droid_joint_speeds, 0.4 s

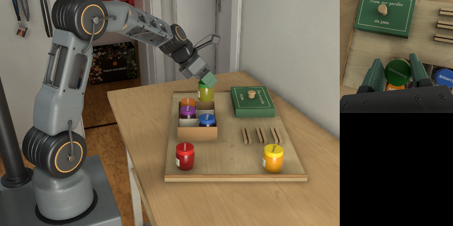R joints -29 18 101 142 -34 60, 563 211 154, 63 -4 -78, -6 -100 0, 47. Torso joints 398. Camera 77 -798 613, 29 84 -46, 94 -35 -4

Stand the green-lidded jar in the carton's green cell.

[0.01, 0.10, 0.09, -0.17, 0.15, 0.21, 0.60, 0.000]
